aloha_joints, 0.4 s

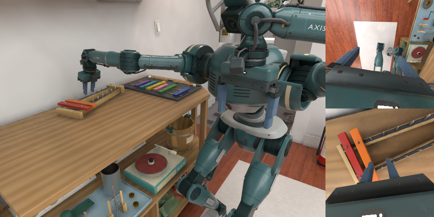R joints 99 14 92 71 83 70 -11, 402 -686 104, 8 -31 -95, -97 -25 0, 36. L joints 135 50 -105 112 124 -98 61, 364 203 250, 0 0 -100, 0 -100 0, 110. Torso joints 263. Base. Camera 802 433 476, -58 -71 -41, -76 65 -4
[2.356, 0.866, -1.838, 1.958, 2.159, -1.707, 1.064, 1.00, 1.730, 0.248, 1.606, 1.246, 1.455, 1.230, -0.185, 0.33, 0.263, 0.000, 0.000, 0.000]

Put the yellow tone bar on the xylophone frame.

[2.356, 0.867, -1.838, 1.957, 2.159, -1.707, 1.064, 1.00, 1.711, 0.234, 1.569, 1.471, 1.436, 1.214, -0.090, 0.33, 0.263, 0.000, 0.000, 0.000]
